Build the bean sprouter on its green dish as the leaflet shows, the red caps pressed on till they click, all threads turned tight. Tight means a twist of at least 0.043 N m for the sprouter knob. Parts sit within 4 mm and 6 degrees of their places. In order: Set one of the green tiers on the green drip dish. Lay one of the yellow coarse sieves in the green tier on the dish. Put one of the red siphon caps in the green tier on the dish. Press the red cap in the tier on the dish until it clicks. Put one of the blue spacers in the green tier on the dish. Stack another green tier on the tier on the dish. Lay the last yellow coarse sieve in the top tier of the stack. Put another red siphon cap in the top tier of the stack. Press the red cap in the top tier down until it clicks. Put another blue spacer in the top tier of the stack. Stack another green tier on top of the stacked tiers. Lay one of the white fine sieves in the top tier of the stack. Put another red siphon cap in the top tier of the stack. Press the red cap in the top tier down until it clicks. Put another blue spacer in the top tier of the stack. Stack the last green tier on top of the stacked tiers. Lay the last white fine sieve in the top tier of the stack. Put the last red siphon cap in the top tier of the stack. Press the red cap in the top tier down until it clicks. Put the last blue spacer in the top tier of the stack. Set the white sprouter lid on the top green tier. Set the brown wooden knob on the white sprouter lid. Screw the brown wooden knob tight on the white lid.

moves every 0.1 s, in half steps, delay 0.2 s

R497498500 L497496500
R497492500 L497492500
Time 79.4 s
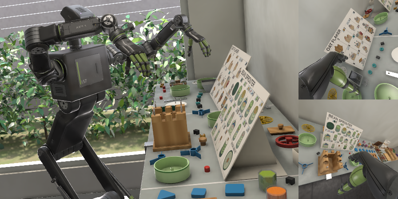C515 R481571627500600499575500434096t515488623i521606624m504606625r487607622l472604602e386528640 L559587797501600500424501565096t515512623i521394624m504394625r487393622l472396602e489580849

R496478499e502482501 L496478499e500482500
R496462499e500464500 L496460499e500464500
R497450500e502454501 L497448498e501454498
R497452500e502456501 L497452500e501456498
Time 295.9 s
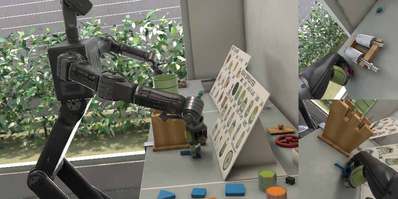C515 R525642586500600499511501599029t515516625i515577625m506543574r490540566l479539560e459572583 L508640857500600500459500409011t515471625i515433625m506456574r491460566l479461560e426561834

Rt500500499 Lt500495500i500505500
Lt500497499i500503499
L498494499t500494498i501507498m500500498r499500498l500500498
L498480499t501490496i502510496m500500497r500500497
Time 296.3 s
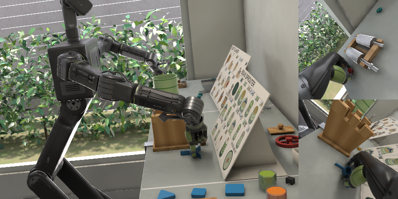C515 R524642586500600499511501599029t515516624i515577625m506543574r490540566l479539560e459572583 L508640857500600500459500409006t515467625i515436626m506456574r491460566l479461560e426561834

L498462496m500500497r500500497l501500497
Rt500500501 L498448486500502500500t501489497i501510497m500500497r500500497
L499440469500506500500m500500497r500500497l501499498
L499440446500512500500t501489497i501511498m500500497r500500497l500500498
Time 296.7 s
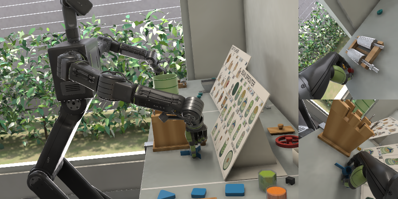C515 R524643586500600500511500599029t515516624i515577625m506543574r490540566l479539560e459572583 L508636857500600500459500409005t515467624i516438625m507456572r490460564l479461557e425560834

L501442424500516500500t501489497i502511497m500500497r500500497l500500498
L499442413500518500500m500500497r500500497l500500498
L499442410499518502500m500500497l500499498
L500442409499518502500t501488496m500500497r500499498l500499498
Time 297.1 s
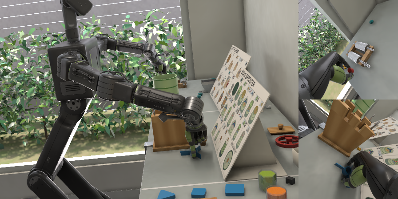C515 R524642586500600499511501599029t515516624i515578625m506543574r490540566l479539560e459572583 L508624846500600500452500413004t515466624i515438626m507456568r490460560l479460555e420559835

L500442409500518500500
L500442409500518500500m500499498l500499498
L499442410499518502500m500499498r499499499
L499442410499518502500
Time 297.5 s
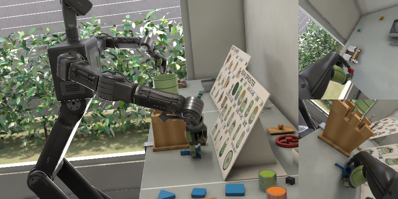C515 R524642586500600499511501599029t515516624i515578625m506543574r490540566l479539560e459572583 L508611826500600501440501420004t515466624i516438625m507456565r491459558l479459552e421558835

L499442410497518500500
L499442410498518499500r500498499
Re502500501 L500444409500520500500e559486490
L500448406499520502500
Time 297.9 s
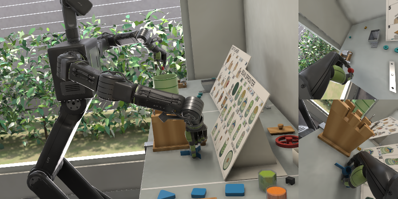C515 R524642586500600499511501599029t515517624i515578625m506543574r490540566l479539560e459572583 L508599806500600500430500429005t515466624i516438625m507455563r490459557l478458551e428559834

L501448404500518500500
L498460402500518500500
L497466399499520502500
L499472398499520502500e583476458
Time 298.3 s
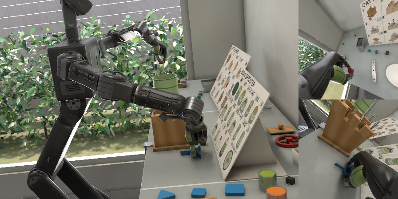C515 R524642586500600499511501599029t515517625i515578625m506543574r490540566l479539560e459571583 L508587786501600500420501440005t515466624i516438625m507455563r490457556l478458551e443555831

L500478396500518500500e582466450
L500488396500518500500e573454445
L497494396497518500500e562444440
L497496396497518500500e556438435
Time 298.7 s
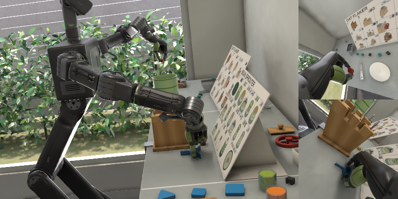C515 R525642586500600499511501599029t515517625i515578625m506543574r490540566l479539560e459571583 L508581763500600501412500452005t515466624i516438625m507455563r490457556l478458551e461549821

L500498396500518500500e558450429
L500500396500518500500e560470420
L499502398498518499500e557484417
Rt499498499 L497504396498518499500e551488415
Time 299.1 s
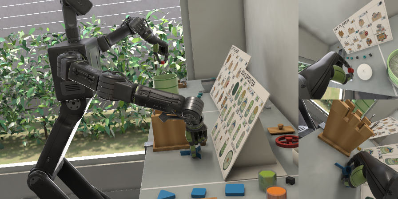C515 R524642586500600499511501599028t515517624i515578625m506543574r490540566l479539560e459571583 L508581740500600500406500465005t515466624i516438625m507455563r490457556l478458551e475537807

L499508398497518500500e545492413
L499510400499518502500
Rt499499500 L498508408498518499500
Rt500500501i500499500 L497508429498514499500t502489497
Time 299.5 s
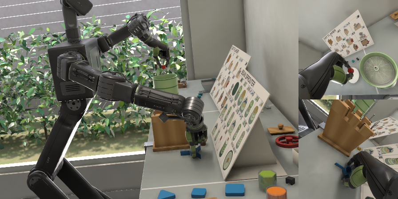C515 R525643585500600499511501599028t515517624i515578625m506543574r490540566l479539560e459571583 L508582719500600500403500476005t515466624i516438625m507455563r490457556l478458551e486534788

L497506455498508499500
Rt500500501 L499502479498504499500
hold
hold
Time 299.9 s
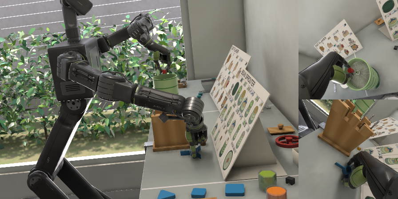C515 R525643585500600500511500599029t515516624i515578625m506543574r490540566l479539560e459571583 L508584701500600500401500487005t515466624i516438625m507455563r490457556l478458551e491534773

Rt500501500 L498498503
hold
hold
L498498503
hold
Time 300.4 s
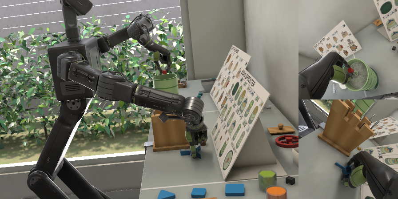C515 R525642585500600499511501599029t515516624i515577625m506543574r490540566l479539560e459571583 L508584699500600500401500488005t516466624i516438625m507455563r490457556l478458551e492534773

L498498506
hold
hold
hold
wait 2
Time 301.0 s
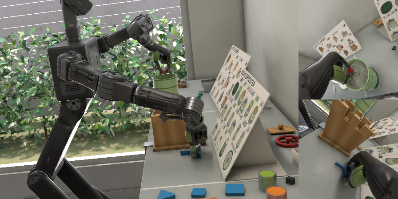C515 R525642585500600499511501599029t515516624i515577625m506543574r490540566l479539560e459571583 L508584699500600500401500488005t516466624i516438625m507455563r490457556l478458551e492534773

hold
L497518500
L497534500
L496534502
L498524503
L498516503
L498512503
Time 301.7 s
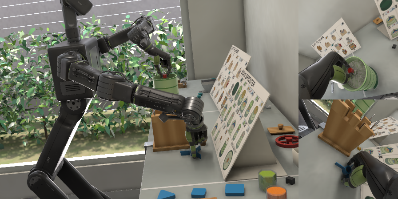C515 R525642585500600499511501599029t515516624i515577625m506543574r490540566l479539560e459571583 L508590699500600500401500488005t516466624i516438625m507455563r490457556l478458551e493538773

L499506502e500498497
hold
hold
hold
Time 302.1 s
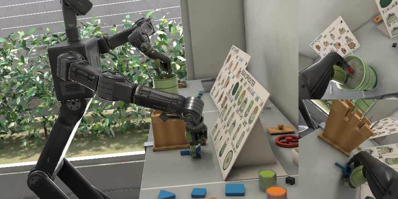C515 R525642585500600499511501599029t515516624i515577625m506543574r490540566l479539560e459571583 L508593699500600500401500488005t516466624i516438625m507455563r490457556l478458551e493539773

L498500503t501494498i501506498
L498504503t500501500i500501500
Lt500502500i500498500
L499498502t500504500i500496500
L499486502t500507500i500493500m500500502r500501502l500501501
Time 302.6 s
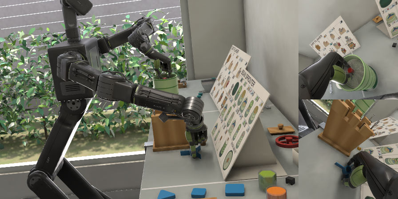C515 R525642585500600499511501599029t515516624i515577625m506543574r490540566l479539560e459571583 L508594699500600500401500488006t516467624i516438625m507455563r490457556l478458551e493539773

L499476502m500501507r500503503l501502505
L502472501i499498500m500502507r500501505l500501504
L503476500t499501500m500501507r500501503l501502504
L502486501m499500505r500500502l500501504
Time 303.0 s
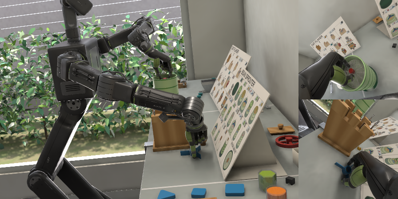C515 R525642585500600499511501599029t515516624i515577625m506543574r490540566l479539560e459571583 L508591699500600500401500488016t516474624i516431625m507455565r490458558l478460552e493538773

Lm499500502r500500502l501501504
Lm500500502r500500502l500499503
Lr500500502l500500502
Lt500495500i500505500r500501504
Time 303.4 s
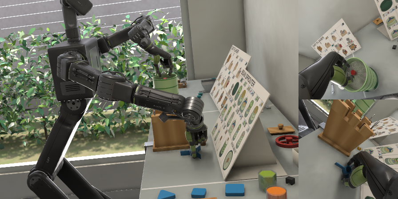C515 R525642585500600499511501599029t515516624i515577625m506543574r490540566l479539560e459571583 L509588699500600500401500488016t515475624i515431625m506457573r490459562l478461558e492536773

hold
Lt500495500i500505500
Lt500495500i500505500
Lt500496500i501505500
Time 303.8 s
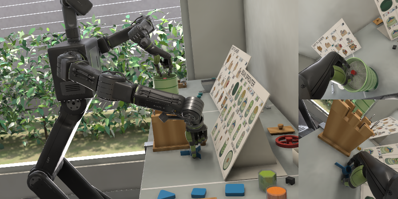C515 R525642585500600499511501599029t515516624i515577625m506543574r490540566l479539560e459571583 L509588699500600500401500488010t515471624i515435626m507457574r490460566l478461560e492536773

Lt500496500i501506500
Lt500495500i501506500
Lt500495500i500506500
Lt500495500i500506500
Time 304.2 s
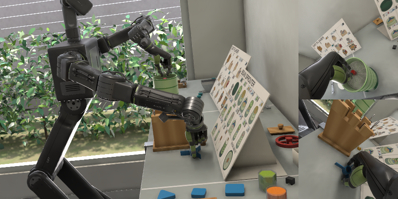C515 R525642585500600499511501599029t515516624i515577625m506543574r490540566l479539560e459571583 L509588699500600500401500488002t515466625i516441626m507457574r490460566l478461560e492536773

Rt501501499 Lt500495500i501505500
Lt500495500
L499504502t500496499i501506499r500500499l501500499
L499510502t500495498i501507498m500500498r500500497l501499498
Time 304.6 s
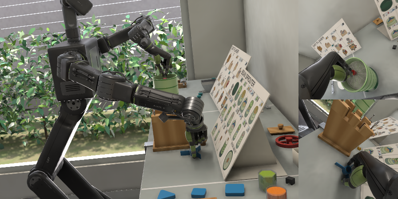C515 R525643585500600499511501599029t515516624i515577625m506543574r490540566l479539560e459571583 L509588699500600500401500488000t515460625i517447626m507457574r490460566l478461560e492536773

L496514502m500500497l501500497
Rt500500501 L496514502m500500497r500500497l500500498
L498514503m500500497r500499498l500499498
L498520503r500499498
